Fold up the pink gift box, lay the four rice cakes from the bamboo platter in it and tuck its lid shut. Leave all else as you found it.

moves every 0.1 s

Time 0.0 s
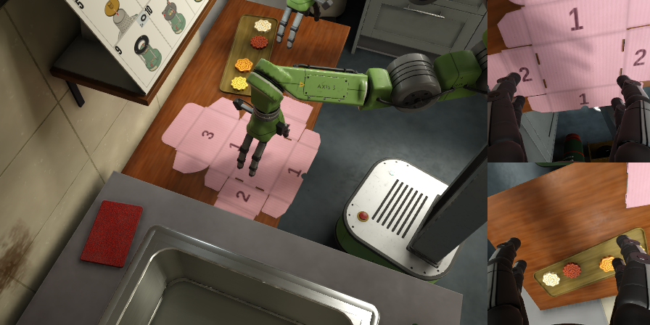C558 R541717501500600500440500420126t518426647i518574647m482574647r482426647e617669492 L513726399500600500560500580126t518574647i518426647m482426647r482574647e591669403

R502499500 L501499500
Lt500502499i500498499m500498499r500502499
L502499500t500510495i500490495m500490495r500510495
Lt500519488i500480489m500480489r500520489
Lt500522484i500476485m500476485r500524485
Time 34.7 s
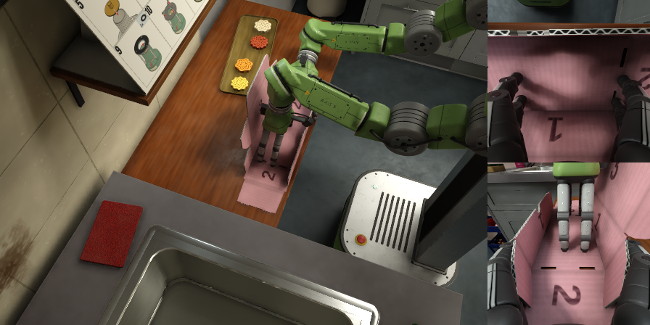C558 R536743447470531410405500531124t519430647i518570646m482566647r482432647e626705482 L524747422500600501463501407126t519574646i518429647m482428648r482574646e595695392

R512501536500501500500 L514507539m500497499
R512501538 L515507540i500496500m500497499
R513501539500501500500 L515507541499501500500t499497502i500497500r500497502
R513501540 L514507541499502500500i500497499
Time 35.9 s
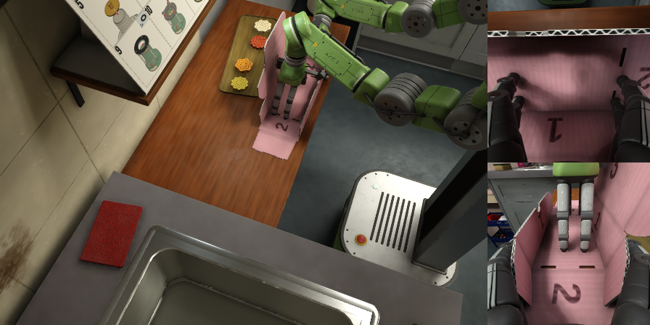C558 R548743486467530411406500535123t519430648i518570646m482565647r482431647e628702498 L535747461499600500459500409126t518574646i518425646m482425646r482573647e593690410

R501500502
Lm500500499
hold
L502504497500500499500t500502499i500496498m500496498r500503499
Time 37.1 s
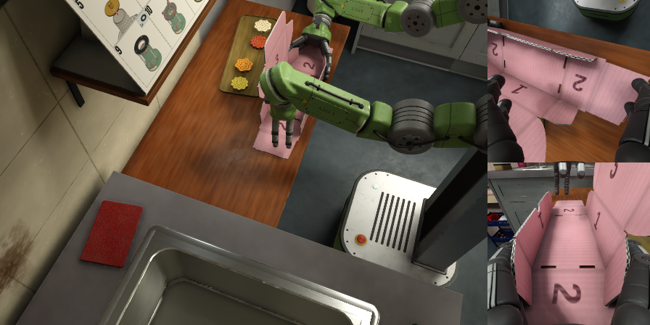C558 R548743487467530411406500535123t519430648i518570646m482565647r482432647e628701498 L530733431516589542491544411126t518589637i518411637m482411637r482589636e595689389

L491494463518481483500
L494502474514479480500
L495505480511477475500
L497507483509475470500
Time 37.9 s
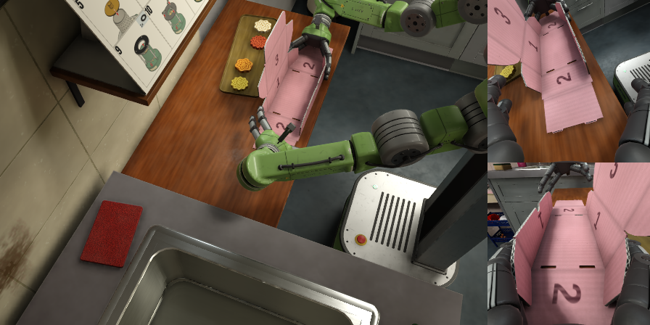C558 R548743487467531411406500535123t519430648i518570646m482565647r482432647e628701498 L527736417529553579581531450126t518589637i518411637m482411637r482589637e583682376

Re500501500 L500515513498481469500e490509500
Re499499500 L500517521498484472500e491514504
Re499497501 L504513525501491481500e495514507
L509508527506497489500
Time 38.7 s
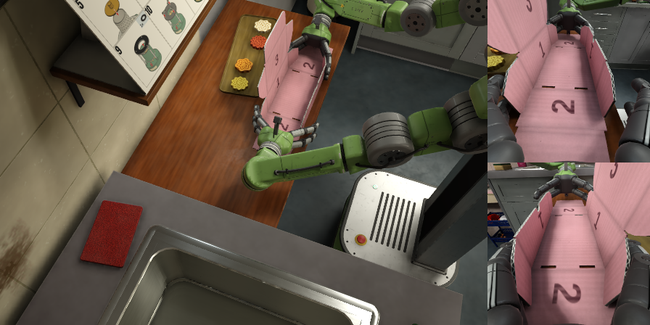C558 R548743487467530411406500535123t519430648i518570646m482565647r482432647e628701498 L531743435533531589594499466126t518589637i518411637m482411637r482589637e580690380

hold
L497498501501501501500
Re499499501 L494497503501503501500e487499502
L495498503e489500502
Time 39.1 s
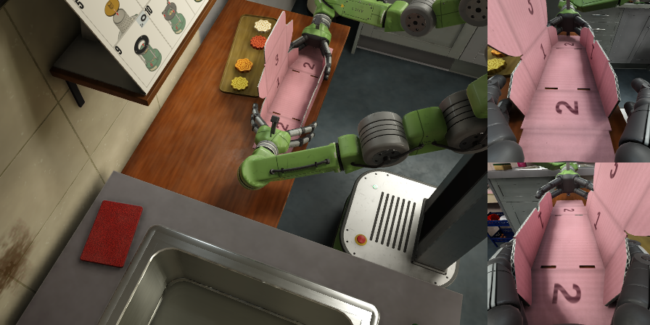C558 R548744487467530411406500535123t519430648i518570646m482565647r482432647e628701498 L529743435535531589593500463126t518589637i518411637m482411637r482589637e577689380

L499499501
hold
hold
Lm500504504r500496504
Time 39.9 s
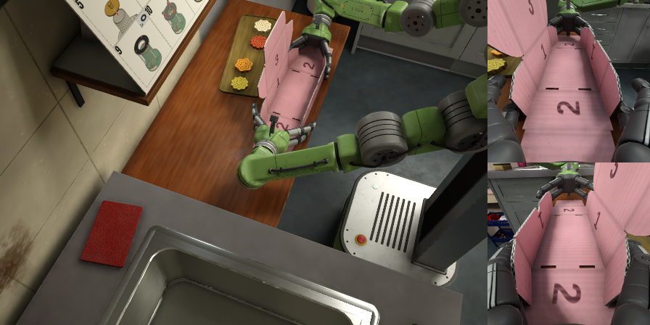C558 R548744487467530411406500535123t519430648i518570646m482565647r482432647e628701498 L529743435535531589593500463126t518589637i518411637m482426645r482574645e576689381

Lm500514505r500486505
Lm500514504r500486504
Lm500514503r500486503
Lm500514503r500486503
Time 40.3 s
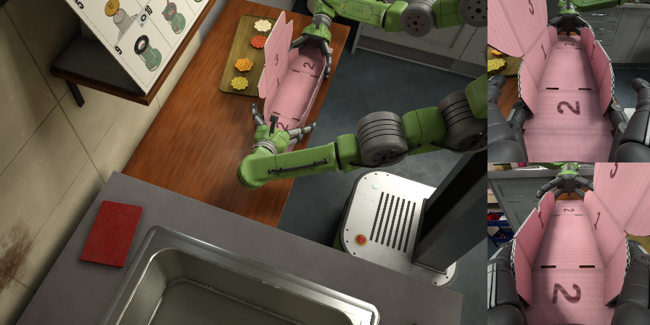C558 R548744487467530411406500535123t519430648i518570646m482565647r482432647e628701498 L529743435535531589593500463126t518589637i518411637m482439649r482560649e576689381

Lm500514502r500486502
Lm500514502r500486502
Lm500514502r500486502
Lm500514501r500486501
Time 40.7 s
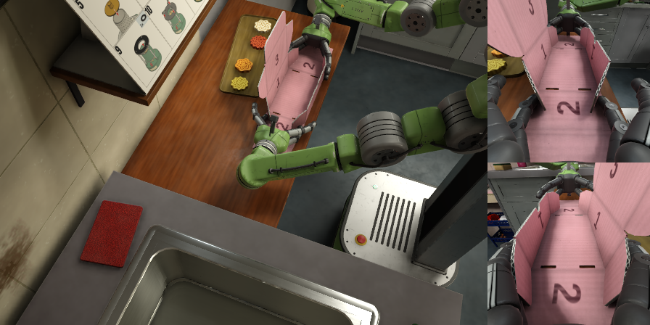C558 R548744487467530411406500535123t519430648i518570646m482565647r482432647e628701498 L529743435535531589593501463126t518589637i518411637m482449651r482551651e576689381

Lm500514501r500486501
L502499502
L503497506
L505497511
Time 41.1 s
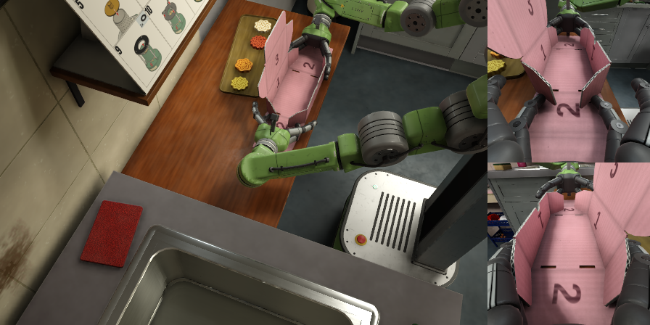C558 R548744487467531411406500535123t519430648i518570646m482565647r482432647e628701498 L529742437535531589593501463126t518589637i518411637m482457652r482542652e577689381

L508497517
L510498522
L512498527
L512498527m500514499r500486499
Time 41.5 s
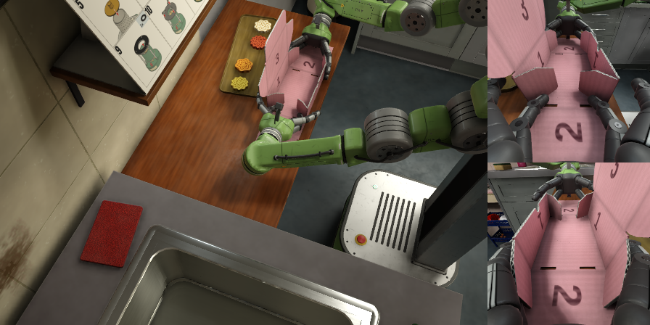C558 R549744487467530411406500535124t519430648i518570646m482566647r482432647e628701498 L533742446535531588593500463126t518589637i518411637m482463652r482537652e581691384

L511499523r500486499
L508499516m500510499r500486498
L504499508m500505499r500490497
Li499500500m500503499r500496498
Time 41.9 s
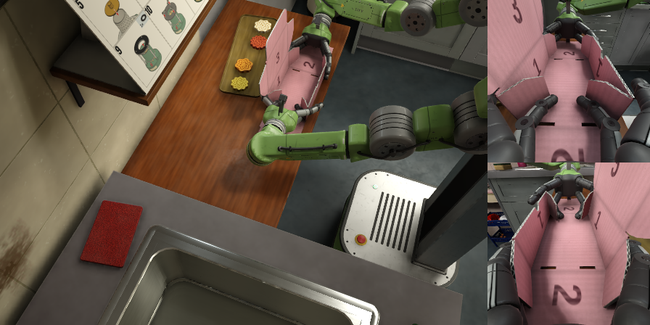C558 R549744487467530411406500535124t519430647i518570646m482566647r482432647e628701498 L535742452535531589593500463126t518589637i518410636m482477650r482519649e584692387

L502500501i499501501m500503499
hold
L502500500500501500500
Li500501500m500490500r500509500
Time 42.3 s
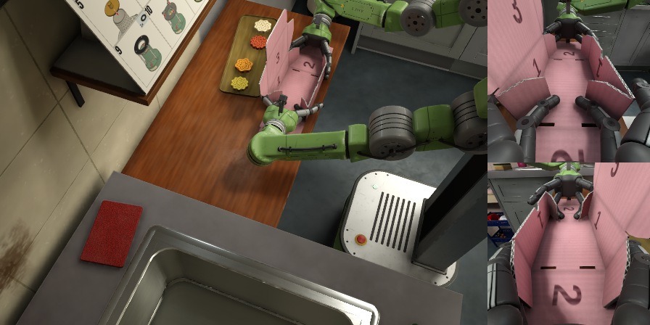C558 R549744487467530411406500535124t519430647i518570646m482566647r482432647e628701498 L535742452535531589593500463126t518589637i518410636m482479650r482518648e584692387

Lm500489501
Lm500488501r500509500
L501499500i500500501m500487501r500511501
Lm500487501r500512501
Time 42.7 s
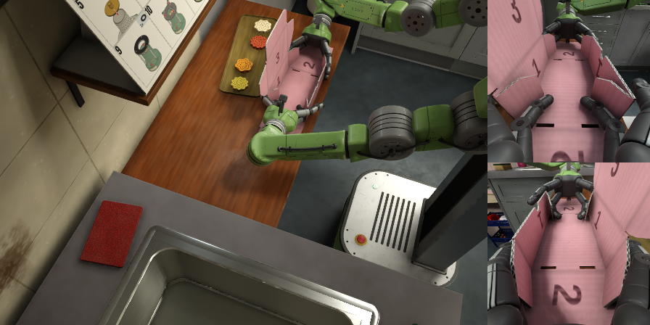C558 R549744487467530411406500535124t519430647i518570646m482566647r482432647e628701498 L535742452535530589593500463126t518589637i518408635m482467651r482527648e584692387

Li500501501m500488500r500513501
Lm500490499r500513501
hold
Lm500502499r500507499
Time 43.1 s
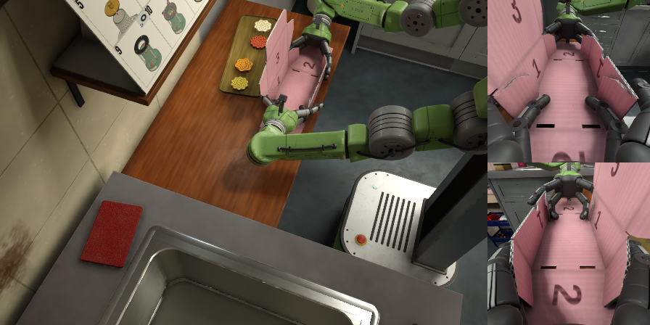C558 R549744487467530411406500535124t519429647i518570646m482566647r482432647e628701498 L535742452535530589593500463126t518589637i518409636m482464650r482534649e584692387

Lm500503499r500506498
hold
Rt500497500 Lr500507498
Rt500496499 Lm500496501r500508499
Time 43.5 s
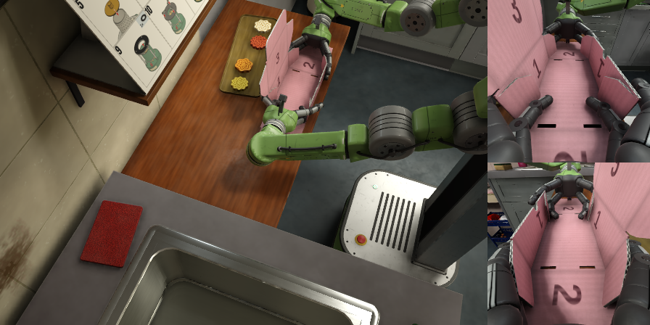C558 R548744487467530411406500535126t518426647i518570646m482565647r482431647e628701498 L535742452535531589593500463126t518589637i518409636m482468649r482535647e584692387

Rt500495499 L500500497m500494501r500510500
Rt500497499 L496500486
Rt500499500 L491499474
Rt500503501r500507502 L487498465m500497500r500498502
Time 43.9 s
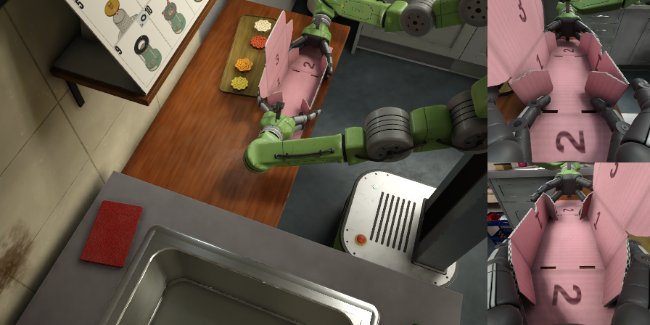C558 R548744487467531411406500535126t518422645i518570646m482565647r482431647e628701498 L532742444535531589593500463126t518589637i518410636m482464650r482542647e581691385

L486499463r500494502
L487499466m500500499r500494501
L490499474m500499498r500498499
L495499486m500498498r500501498
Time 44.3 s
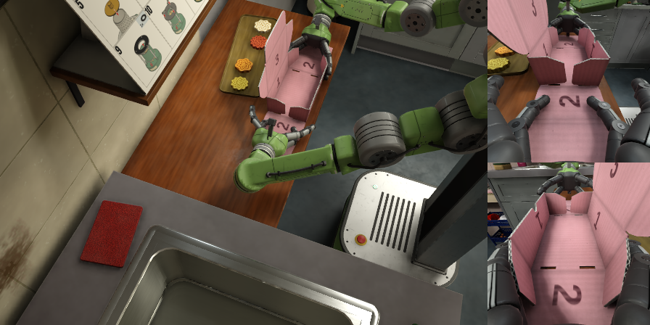C558 R548744487467531411406500535126t518424646i518570646m482565647r482431647e628701498 L527742431535530589593500463126t518589637i518410636m482464649r482536648e575688379

Lm500498498
Lm500499498
Lr500501499
hold
Lt500479510i500504504m500510500r500490500
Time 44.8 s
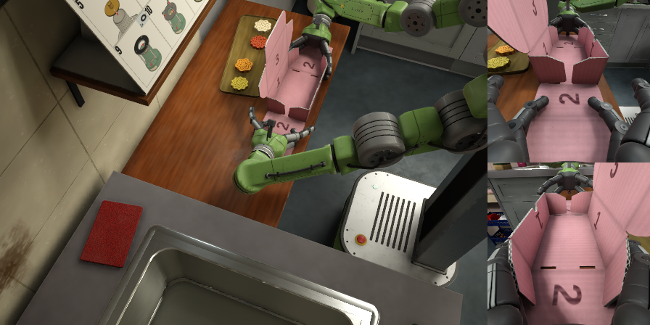C558 R548744487467531411406500535126t518424646i518570646m482565647r482431647e628701498 L527742431535531588593500463126t518589637i518410636m482462647r482537647e574688379

Li500513506
Lt500479508i500513507m500509500r500490500
Lt500478506i500513506m500508500r500492500
Lt500478505i500514505
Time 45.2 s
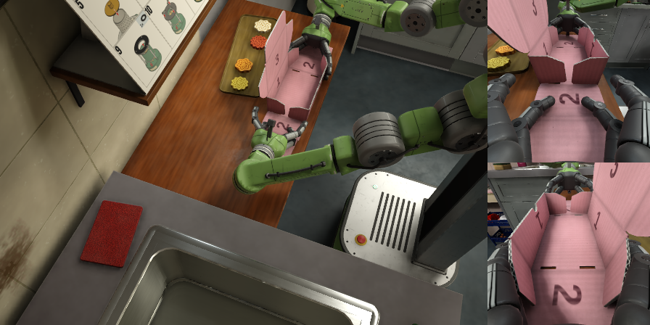C558 R548744487467531411406500535126t518424646i518570646m482565647r482431647e628701498 L527742431535531588593500463123t518561649i518423643m482473647r482526647e574688379

Lt500478503i500514505
Lt500480500i500514504
Lt500485499i500514503
Lt500488498i500514503
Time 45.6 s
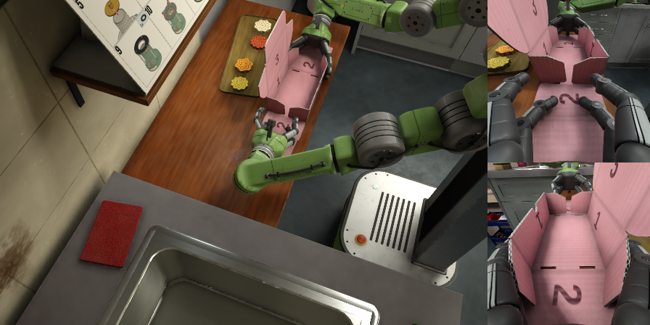C558 R548744487467531411406500535126t518424646i518570646m482565647r482431647e628701498 L527742431535531588593500463078t518534651i518440649m482477647r482523647e574688379

Lt500490497i500514502
Lt500492496i500514501
Lt500495497i500514501
Li500514500
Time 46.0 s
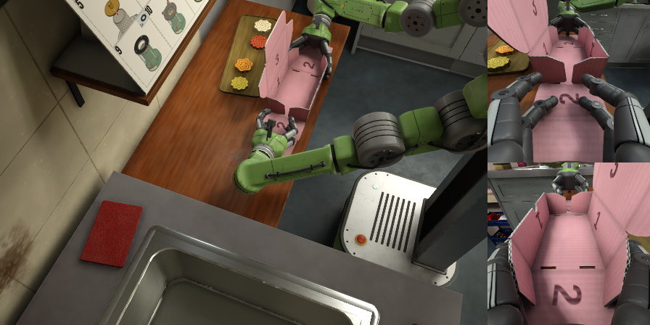C558 R548744487467531411406500535126t518424646i518570646m482565647r482431647e628701498 L527742431535531588593500463050t518523647i518457651m482477647r482523647e574688379

Li500507499
Li500510499
Li500509498
Li500509498
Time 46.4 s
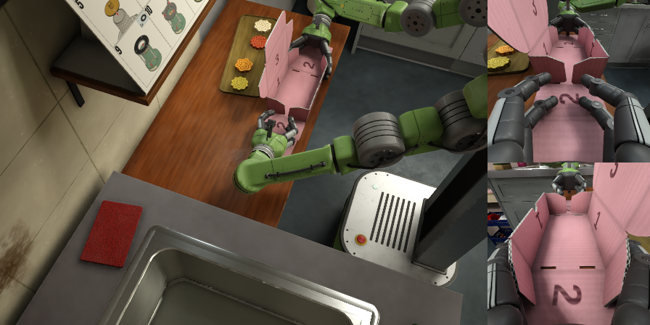C558 R548744487467531411406500535126t518424646i518570646m482565647r482431647e628701498 L527742431535531588593500463037t518523647i518469650m482477647r482523647e574688379

Li500506498
Li500505498
hold
hold
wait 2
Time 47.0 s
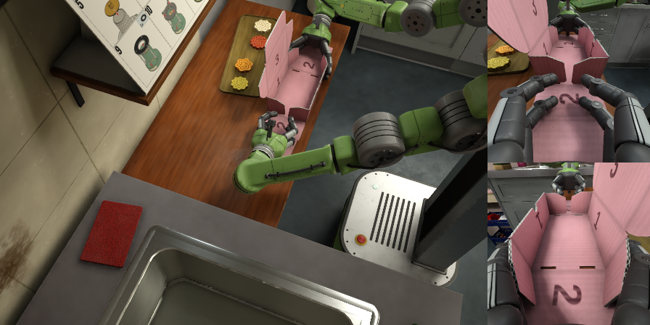C558 R548744487467531411406500535126t518424646i518570646m482565647r482431647e628701498 L527742431535531588593500463030t518523647i518477647m482477647r482523647e574688379

L504493495500503510500
L508486490501506521500
L512480485502508530500
L515479482502510534500
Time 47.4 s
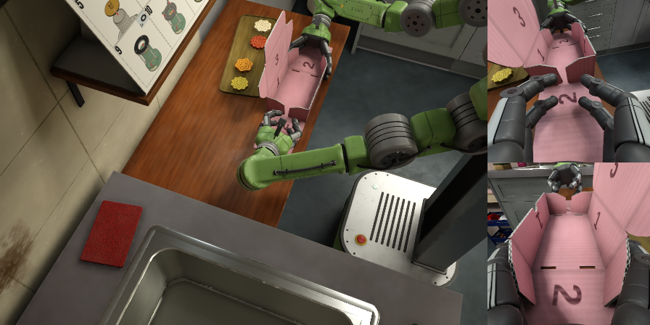C558 R548744487467531411406500535126t518424646i518570646m482565647r482431647e628701498 L529737428532539586587525457030t518523647i518477647m482477647r482523647e583688378

R501498500500500499500 L516481480502511536500
R500497500499500496500 L517487480503512536500
R498495501497500493500 L518495480505513537500
R497494501495500490500 L519501479507515537500
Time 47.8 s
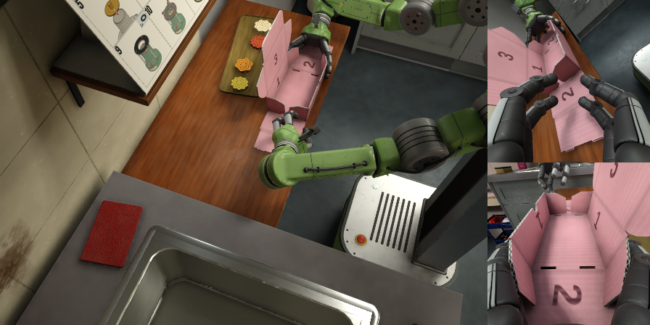C558 R548743487469531410406506535126t518424646i518570646m482565647r482431647e626700499 L536732419521551584553566447030t518523647i518477647m482477647r482523647e599692377

R496492501495500487500 L520507477508517537500
R497492501495500486500 L520511478509517536500
R498492501496500489500 L516513483507514529500
R499494501496500491500 L510513489505510520500
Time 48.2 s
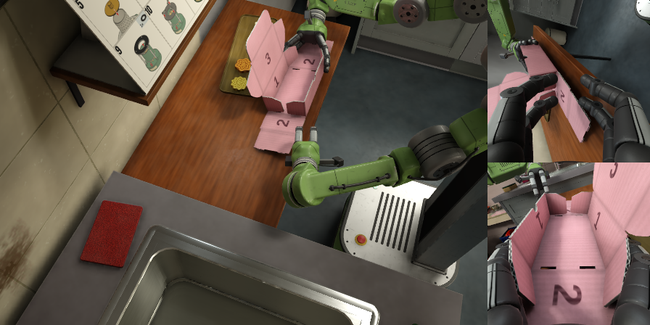C558 R547740487474529408409526534126t518424646i518570646m482566647r482431647e622696502 L543736410514551585502586449030t518523647i518477647m482477647r482523647e609697377

R499496501 L502513495503506510500
L494512501
R501499499500500500500 L488508505
R501499499 L485503506
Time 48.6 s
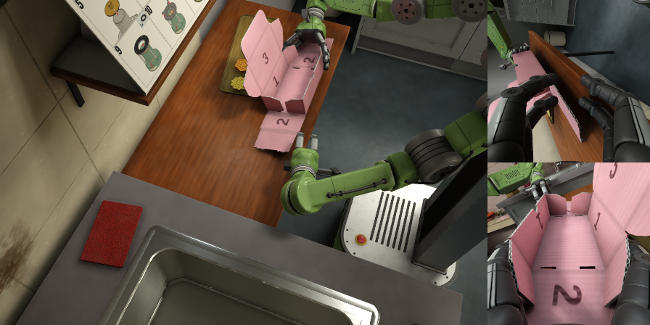C558 R546739488476529407411531533126t518424646i518570646m482566647r482431647e620695503 L542741410514549586491587451030t518523647i518477647m482477647r482523647e607700376

L482499507
R501499500 L482499507
L489499505
hold
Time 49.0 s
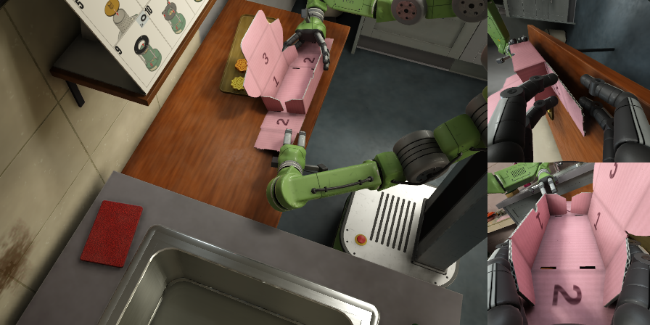C558 R546739487476529407411531533126t518424646i518570646m482566647r482431647e620695503 L535741413515550586492587451030t518523647i518477647m482477647r482523647e600699376

L501499500
hold
hold
hold
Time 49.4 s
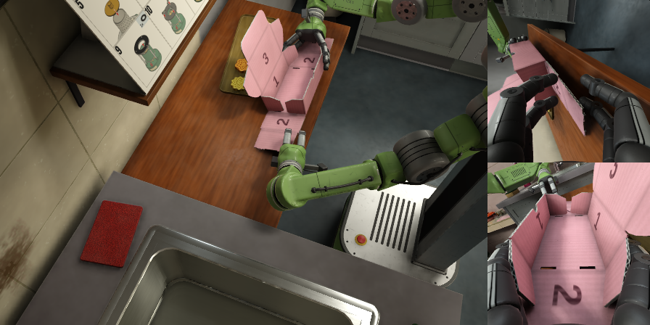C558 R546739487476529407411531533126t518424646i518570646m482566647r482431647e620695503 L535741413514550586492587451030t518523647i518477647m482477647r482523647e600699376

hold
R502499499
hold
hold
R501498500
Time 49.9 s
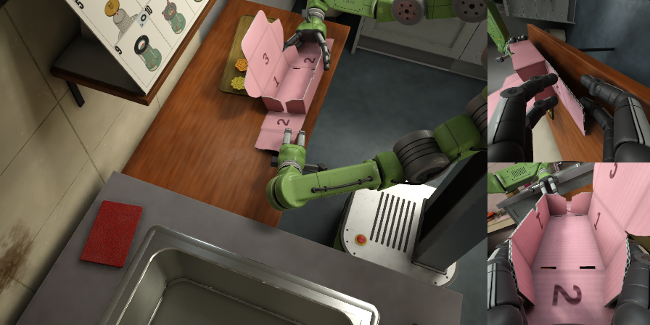C558 R546739487476529407411531533126t518424646i518570646m482566647r482431647e621695502 L535741413514550586492587451030t518523647i518477647m482477647r482523647e600699376

hold
R502500500501500503500 L500496501502501503500
R503503499503500507500 L498489503506504507500
R505506498504500511500 L496483505509505508500
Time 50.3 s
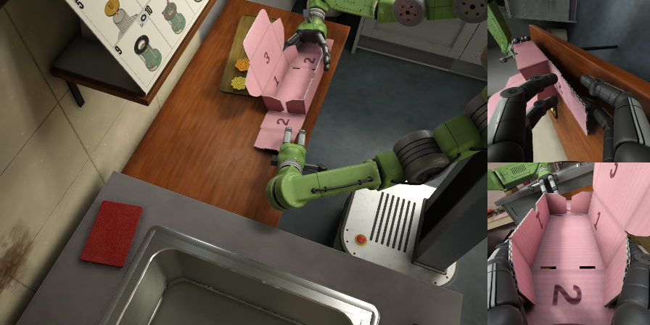C558 R547739487474529408409526534126t518424646i518570646m482566647r482431647e622696502 L534739414514547587486588455030t518523647i518477647m482477647r482523647e600699376

R506508498505500515500 L494480507510505507500
R506508498506500515500 L493475513510506504500r500499499
R505507498506500513500 L490467520511506500500
R504505498504500509500 L491466528511504497500r500498498
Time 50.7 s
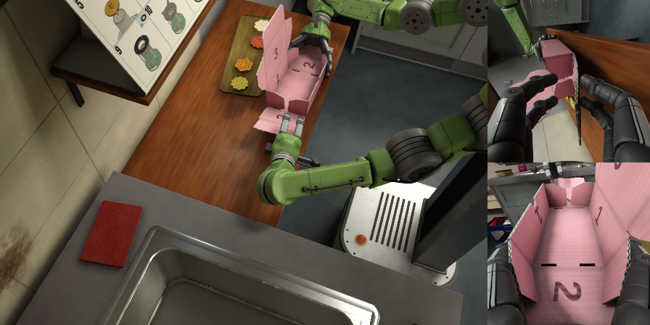C558 R548743487468530410406504535126t518424646i518570646m482566647r482432647e627700498 L531728419519535592478593470030t518523647i518477647m482477647r482524647e594696376

R502503499502500504500 L496471533510503496500r500497499
Rt500506501 L503479539509502496500r500496499
R501500499500499500500t500508502 L510485547507501495500t500499500r500498501
Rt500509502 L513490546505501494500r500501501
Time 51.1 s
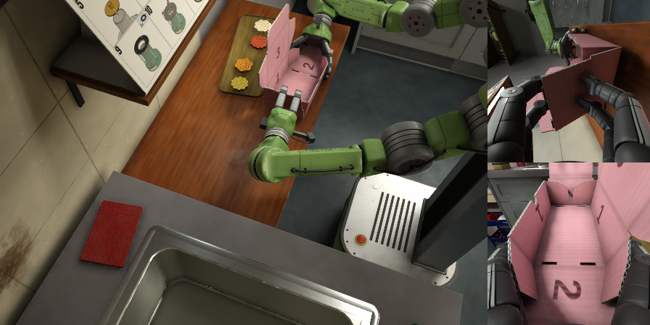C558 R548743487466531411407500536126t518428647i518571646m482566647r482433647e628701498 L531718436524522595484597482031t518523647i518477647m482477647r482520646e593696380

L511492537503502493500t500498500
Rt500504501r500504501 L506500521502502493500t500497500
Rt500501501i500491503r500502500 L501512507502501493500i500504499m500502499r500502501
L497521497501501494500t500500502i500506498m500503499r500503501
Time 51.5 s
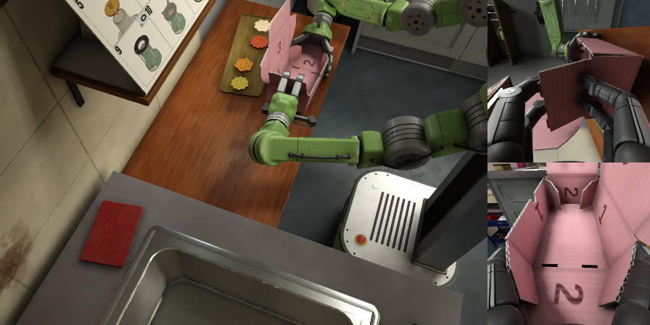C558 R549743488466530411407500536126t518429647i518574644m482568646r482434647e628701498 L533718445529517594492598484030t519521646i518474647m482476647r482522647e591696382

L496522492500501497500t499502503i500509497m500504498r500501500
Rt500499500 L497520491497501500500t499504503i500510498m500504499
Rr500505501 L499518492492502502500
Rr500506501 L500515495487503505500
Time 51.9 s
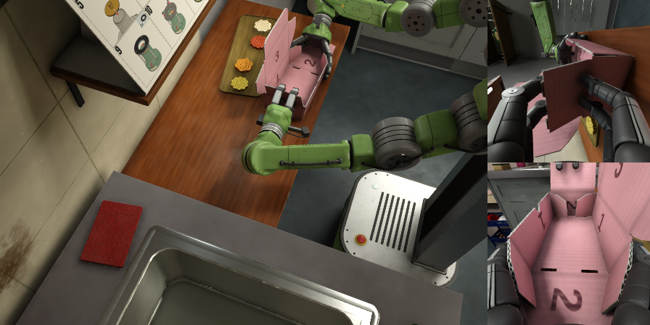C558 R549743487466530411407500536126t518426646i518571645m482567646r482433647e628701498 L531727441532522592493597479025t518523648i518482645m482480646r482523647e586695382

Rt500502501i500495502m500495501r500507501 L501513499481504508500t501500497i500491502m500497501
Rm500494501 L502510501478503510500t501505497i500487503
Rt501504502 L503507503477501512500t501510498i500487503
Rt501504502r500505501 L505505504476499513500t501517502i500495501
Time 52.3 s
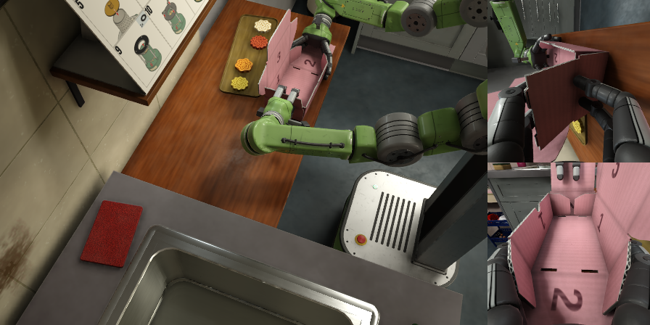C558 R549743487466530411406500535126t518427647i518571646m482567646r482434646e628701498 L531731441531552580479586453024t519513640i518472648m482478646r482523647e589694384

L506505504476499514500t500525507i500503499
L506506504475499514500t499523507i500506499
L506509504474498513500t499520507i500505499
L505510506475498513500t498514505
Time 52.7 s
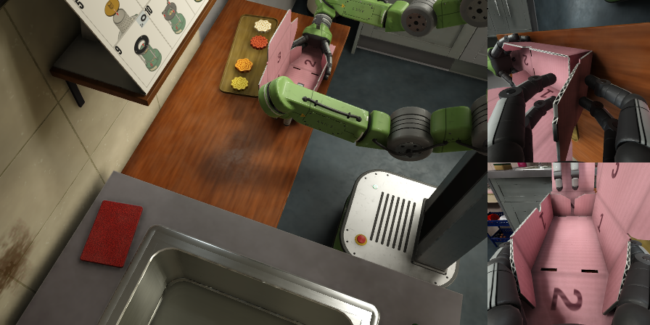C558 R549743487467530411406500535126t519428647i518570646m482567646r482434647e628701498 L532733443517581556467558425040t518532646i518476647m482477646r482523647e596695389

L502504505476498513500t500497503r500499500
L503504505476498512500t500492501r500498500
L503508505476497512500t501491500i500501500r500497500
L503510504478497511500t501494499r500496500
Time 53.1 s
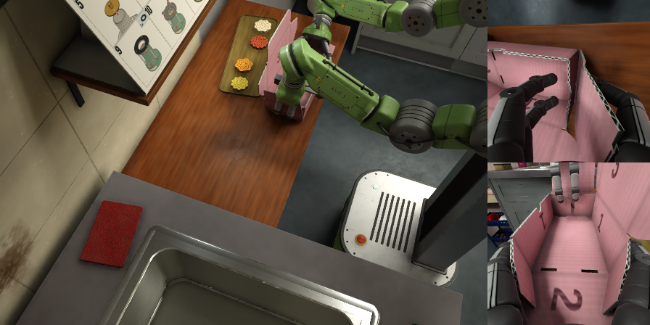C558 R549743487467530411406500535126t519428647i518570646m482567646r482434646e628701498 L533737444499597524462522410034t518526647i518477647m482477646r482523647e599695394

L502510503481498509500t500496499
L501507502487499506500t500497499
Lt500499500r500501500
Lr500502500
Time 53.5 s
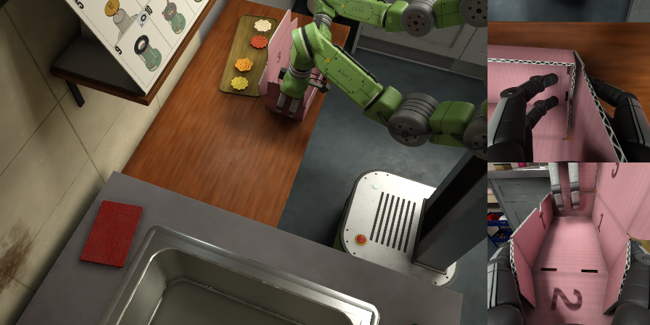C558 R549743487467530411406500535126t519428648i518570646m482567646r482434646e628701498 L533740445490599504463500407029t518522647i518477647m482477646r482520647e600695399

L501500499500500500500
Lr500502500
L501494500501500499500r500501500
L499483500504502498500
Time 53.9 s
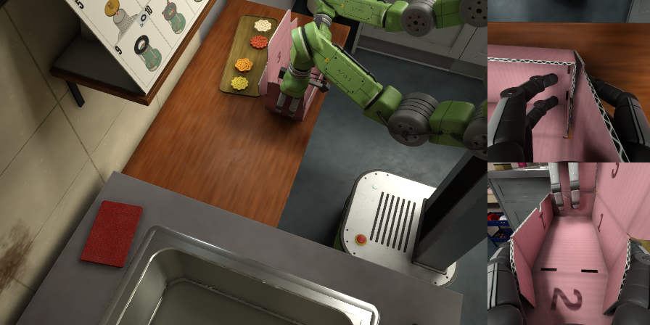C558 R549743487467530411406500535126t519428648i518570646m482567646r482434646e628701498 L533738445491599505463502407029t518523647i518477647m482477646r482523647e600695399

L498473500507503496500
L497467500509504494500
L497467499512504492500t500500499
L497471499515503491500t500499499
